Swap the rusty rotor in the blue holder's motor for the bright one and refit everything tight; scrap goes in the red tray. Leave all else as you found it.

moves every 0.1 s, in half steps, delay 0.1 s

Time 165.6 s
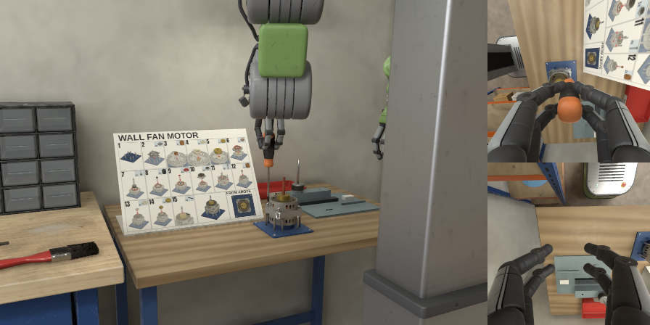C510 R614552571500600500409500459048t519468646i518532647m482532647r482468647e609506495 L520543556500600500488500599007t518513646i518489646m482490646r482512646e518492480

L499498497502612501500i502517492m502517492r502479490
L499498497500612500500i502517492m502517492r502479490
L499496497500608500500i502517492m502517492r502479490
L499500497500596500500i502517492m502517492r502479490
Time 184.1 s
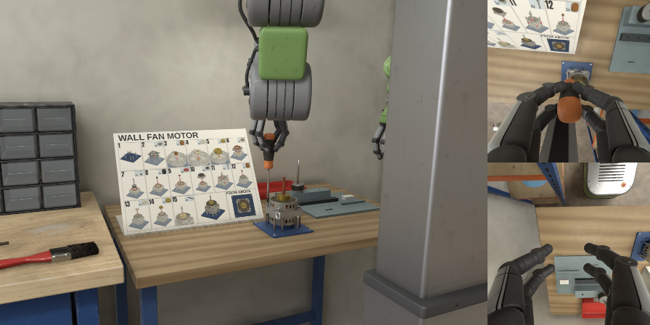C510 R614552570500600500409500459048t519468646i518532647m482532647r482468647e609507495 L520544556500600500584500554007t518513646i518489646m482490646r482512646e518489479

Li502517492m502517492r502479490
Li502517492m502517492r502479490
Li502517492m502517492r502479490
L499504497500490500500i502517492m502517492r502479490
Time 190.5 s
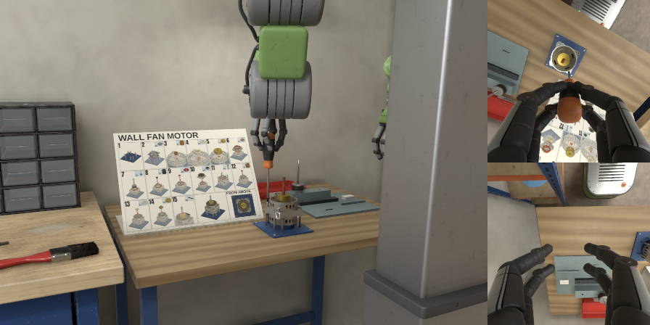C510 R614552571500600500409500459048t519468646i518532647m482532647r482468647e609506495 L520544556500600500450500413007t518513646i518489646m482490646r482512646e519505482

L499504496500384500500i501517492m501517492r501479490
L499504497500386500500i501517492m501517492r501479490
L499504497500388500500i501517492m501517492r501479490
L499504497500400500500i501517492m501517492r501479490
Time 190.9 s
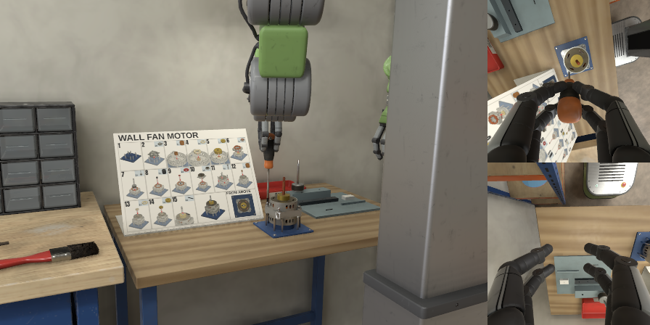C510 R614552570500600500409500459048t519468646i518532647m482532647r482468647e609506495 L520544556500600500530500405007t518513646i518489646m482490646r482512646e519508484

L497504497500416500500i501517492m501517492r501479490
L498504495500450500500i501517492m501517492r501479490
L498504495500480500500i501517492m501517492r501479490
Li501517492m501517492r501479490
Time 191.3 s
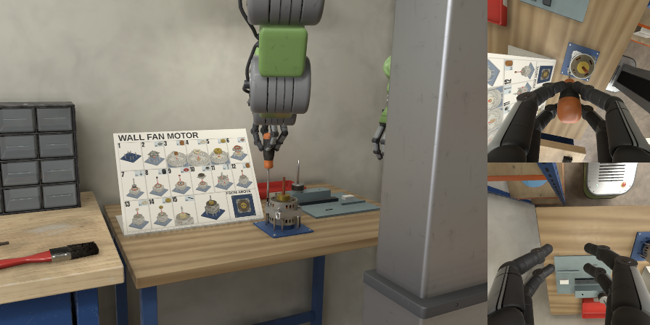C510 R614552570500600500409500459048t519468646i518532647m482532647r482468647e609506495 L520544557500600500564500423007t518513646i518489646m482490646r482512646e519510484

Li501517492m501517492r501479490
R497498497t500497500i500503500m500503500r500497500 L499502496i501517492m501517492r501479490
R493498491500496500500t500491500i500508500m500508500r500491500 L499492496i501517492m501517492r501479490
R487500483500490500500t500486500i500514500m500513500r500486500 L496482494i501517492m501517492r501479490
R477500469500484500500t500484500i500517500m500517500r500483500 L479470493500496500500i501517492m501517492r501479490
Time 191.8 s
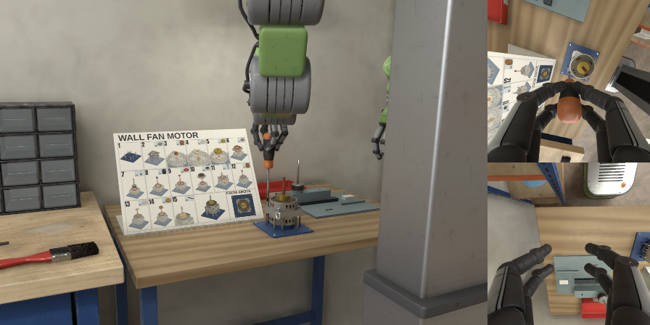C510 R613552570500600500410500457058t519463646i518537647m482537647r482463647e609507494 L520543557500600500564500423007t518513646i518489646m482490646r482512646e519508484

R467500456500478500500t500487500i500514500m500514500r500486500e489516464 L458468492500492500500i501517492m501517492r501479490
R456502444500470500500e488526457 L428478487501486498500i501517492m501517492r501479490e467472492
R448504437500464500500 L402490482501482498500i501517492m501517492r501479490
R446506438500462500500 L391496478500480500500i501517492m501517492r501479490
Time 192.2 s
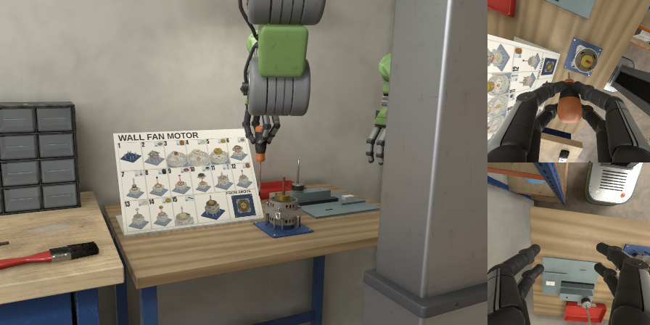C510 R606553560500600500420500441089t519447646i518552647m482552647r482448647e606511484 L509538555500600500570500428007t518513646i518489646m482490646r482512646e512503482

R445506446500462500500 L391498472499478502500i501517492m501517492r501479490e452494485
R441506464497464501500e491512478 L392496468499478502500i501517492m501517492r501479490e454490479
R438506478497464501500 L394496464502480501500i501517492m501517492r501479490
R435506485500462500500 L398498459500480500500i501517492m501517492r501479490
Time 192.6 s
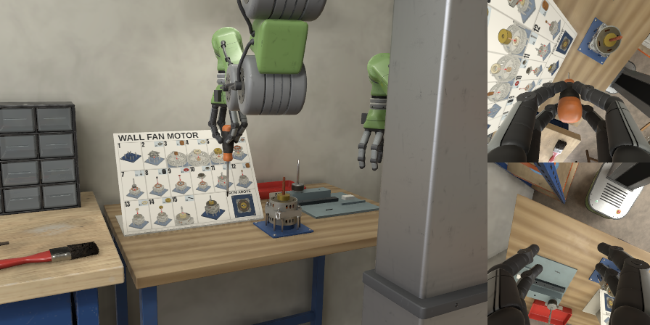C510 R593554551500600500439500421090t519447646i518553647m482553647r482447647e604514477 L485538549500600500580500440007t518513646i518489646m482490646r482512646e502502478

R429506483500462500500 L399496456500478500500i501517492m501517492r501479490
R426506476499464502500 L402496448499478502500i501517492m501517492r501479490e457494476
R425504467499464502500e494502498 L401494444499478502500i501517492m501517492r501479490e461490471
R437502446499466502500e497510478 L405494439499478502500i501517492m501517492r501479490e461494473
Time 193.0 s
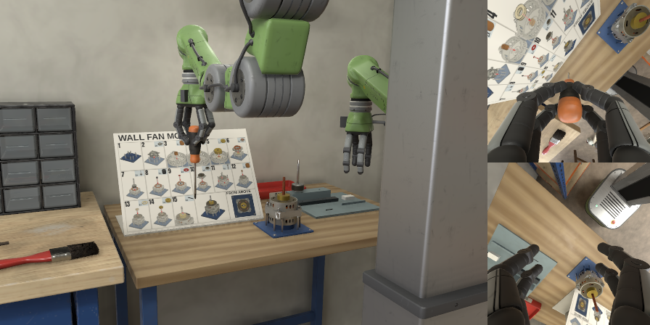C510 R578555547500600500463500407090t519447646i518553647m482553647r482447647e602514476 L464538540500600500589500454007t518513646i518489646m482490646r482512646e493501472

R452504419500468500500e510512455 L411496434500480500500i501517492m501517492r501479490e461500473
R471504403500470500500e509508469 L414496431500480500500i501517492m501517492r501479490e464498470
R484502395499472502500 L415494427499478502500i501517492m501517492r501479490e465496468
R494506392499472502500 L421496423499478502500e467498467
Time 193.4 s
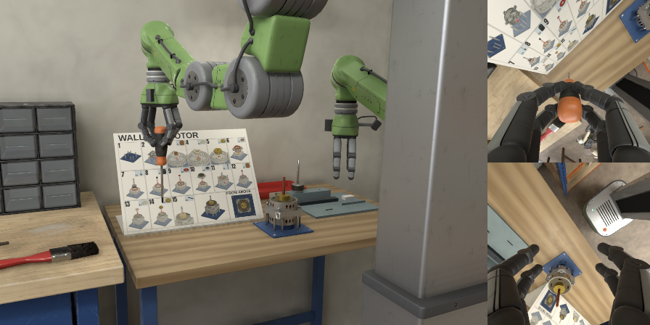C510 R568556530501600500486500401090t519447646i518553647m482553647r482447647e606518464 L444537526501600500595499468007t518513646i518489646m482490646r482512646e485501465

R495506396497472501500 L424494422499478502500e470492464
R478504412497468501500 L427496419499478502500e473490463
R462506427498466499500 L430496416499478502500
R457508442498468499500 L436498411500478500500
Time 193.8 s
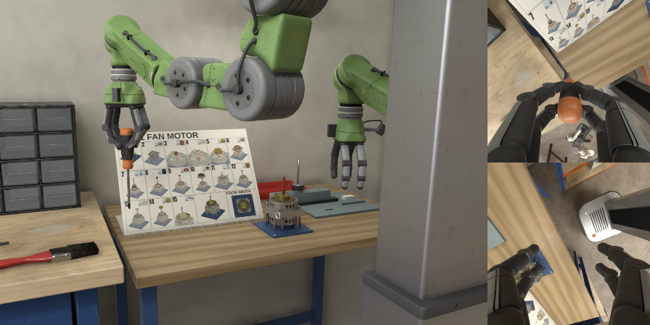C510 R564557510500600501509501400090t519447646i518553647m482553647r482447647e615518455 L427536509500600500599500484007t518513646i518489646m482490646r482512646e479499457

R462504452497472501500 L440498411500478500500
R473502467497480501500 L449496416499480502500
R487502478499490502500 L462494427497484501500
R496500488499496502500 L476496447498488499500
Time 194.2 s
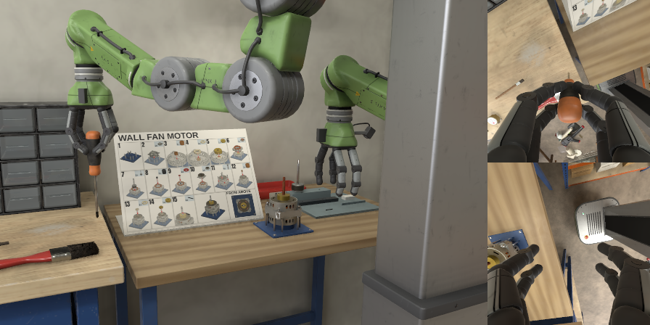C510 R557558501501600500526500403090t519447646i518553647m482553647r482447647e616518456 L416537493500600501600500498007t518513646i518489646m482490646r482512646e476500451

L486496467500492500500
L496496486
hold
hold
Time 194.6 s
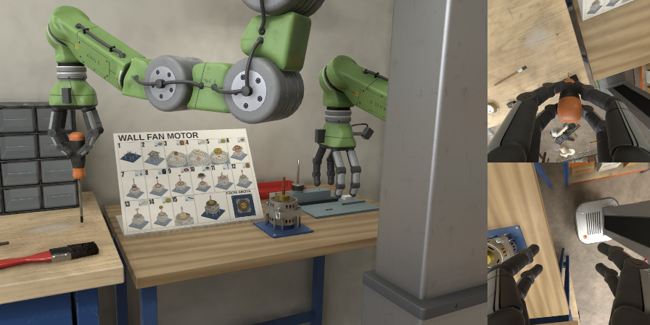C510 R556558500500600500528500404090t519447646i518553647m482553647r482447647e616518457 L412536484500600500600500505007t518513646i518489646m482490646r482512646e474500447

L503498499
hold
hold
R504500499 L504496499
R506500500 L506496500
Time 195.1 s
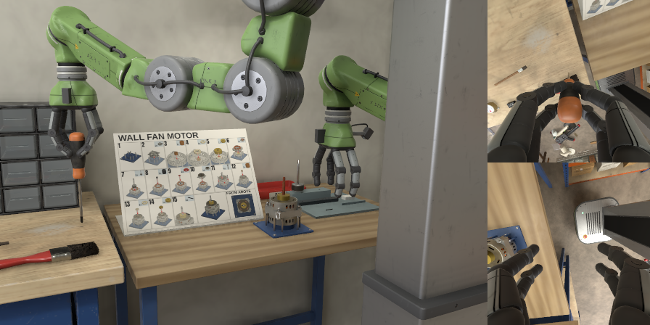C510 R556558500500600500528500404090t519447646i518553647m482553647r482447647e616519456 L412536484500600500600500505007t518513646i518489646m482490646r482512646e474500447

hold
hold
L504498499
hold
B502500500
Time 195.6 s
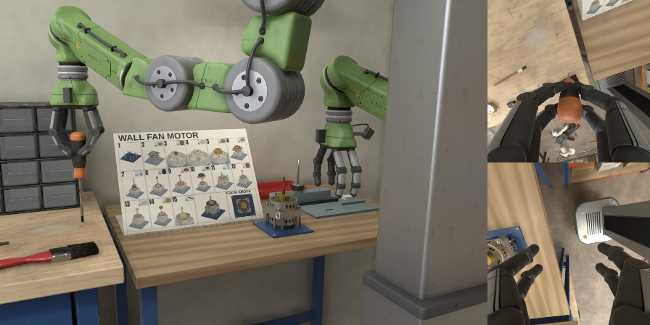C510 R557558500500600500528500404090t519447646i518553647m482553647r482447647e616519456 L412536485500600500600500505007t518513646i518489646m482490646r482512646e474500447

R504498499 B508498503
B518496506
B528494510
B537493512
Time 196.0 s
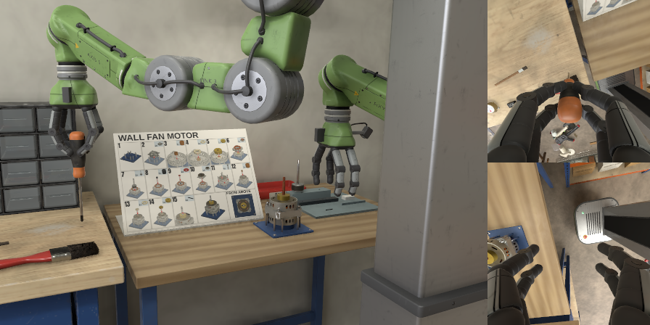C510 R555558504500600501529501404090t519447646i518553647m482553647r482447647e614518464 L411535486500600501600500506007t518513646i518489646m482490646r482512646e473500453

B544492515
B550491517
B553490518
B553489518
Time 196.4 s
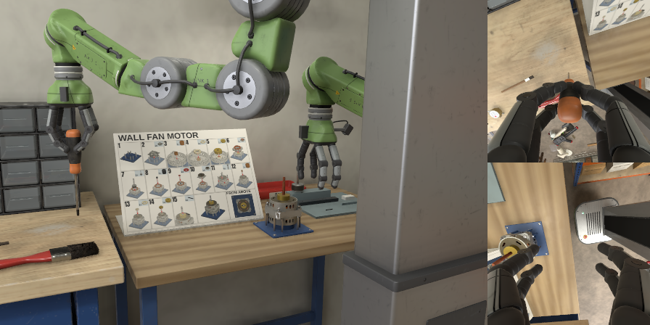C510 R546558524500600500533500406090t519447646i518553647m482553647r482447647e607518486 L403536500500600500599500510007t518513646i518489646m482490646r482512646e466500468

B551490518
B548491517
B543492515
B536493512
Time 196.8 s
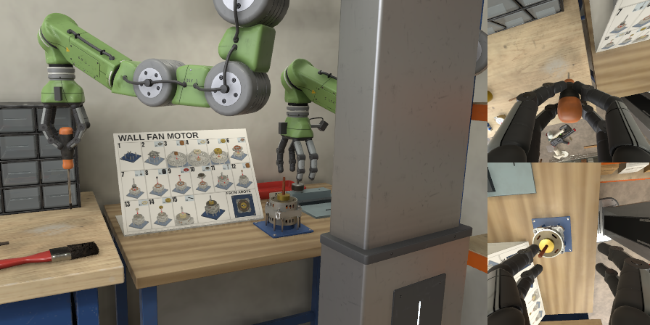C510 R536558544500600500538500408090t519447646i518553647m482553647r482447647e599518508 L394536513500600500599500516007t518513646i518489646m482490646r482512646e459500483

B527495509
R503498495 B517496506
B507498503
hold
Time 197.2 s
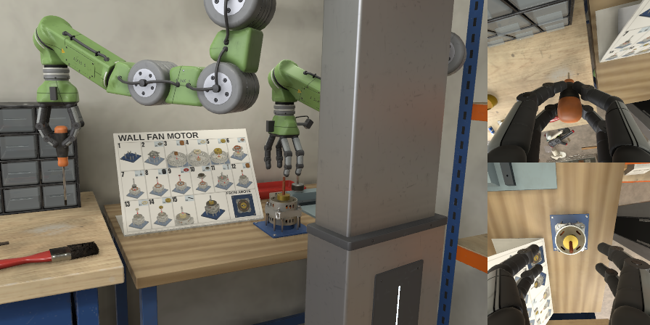C510 R530559554500600500540500409090t519447646i518553647m482553647r482447647e596518517 L389537519500600500598500518007t518513646i518489646m482490646r482512646e456500489

hold
hold
hold
hold
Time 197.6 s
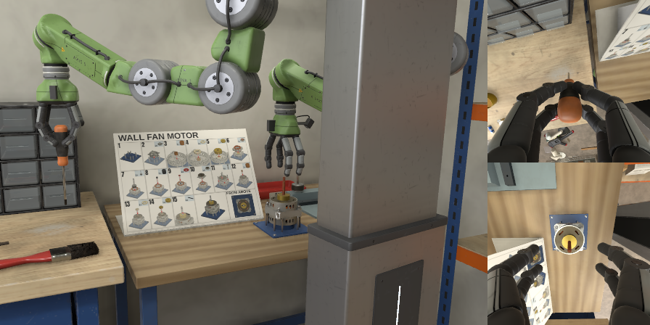C510 R531558552500600500541500409090t519447646i518553647m482553647r482447647e595518517 L390536517500600501598500518007t518513646i518489646m482490646r482512646e456500489

hold
hold
hold
hold
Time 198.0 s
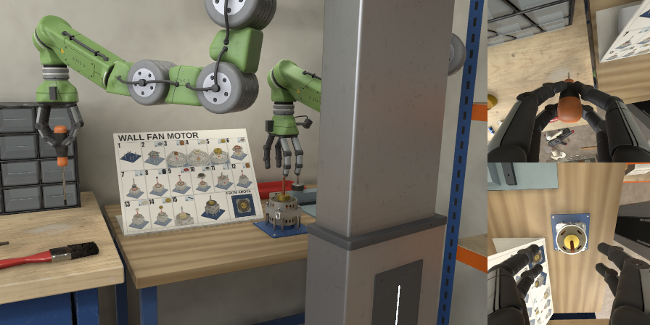C510 R530558553500600500540500409090t519447646i518553647m482553647r482447647e595518517 L389536518500600500598500518007t518513646i518489646m482490646r482512646e456500489

R504508497
R503522499
R504542500
R505558498
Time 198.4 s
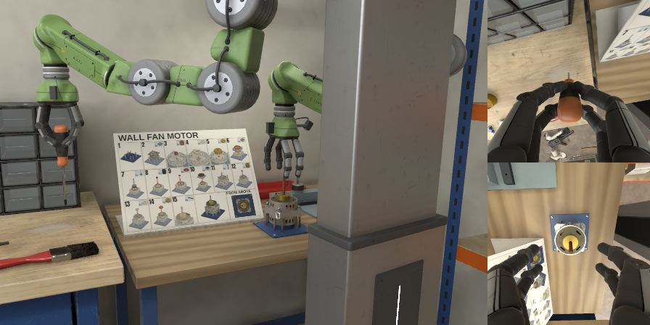C510 R530562553500600500541500409090t519447646i518553647m482553647r482447647e596521517 L389536518500600500598500518007t518513646i518489646m482490646r482512646e456500489

R508568497
R509570496
R507558495e512514495
R505542496
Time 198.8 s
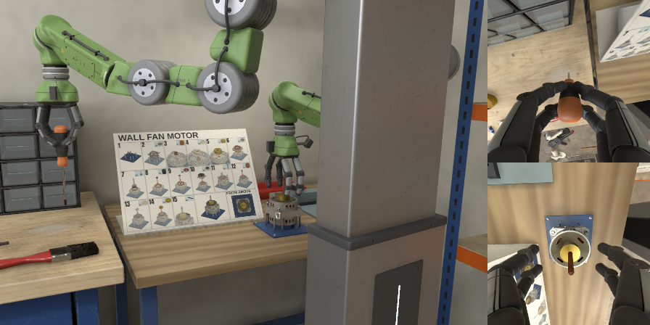C510 R531576552500600500540500409090t519447646i518553647m482553647r482447647e598527515 L389536518500600500598500518007t518513646i518489646m482490646r482512646e456500489

R503530499
R503520499
R504510500
hold
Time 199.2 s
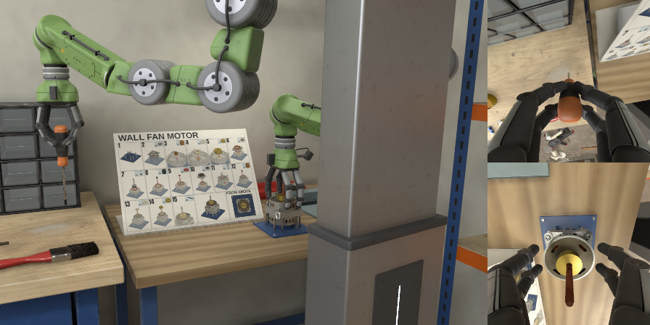C510 R532582552500600500541500409090t519447646i518553647m482553647r482447647e599528515 L389536518500600500598500518007t518513646i518489646m482490646r482512646e456500489

hold
hold
Rt500508500i500495500m500496500r500504500
hold
Rt500506500m500496500
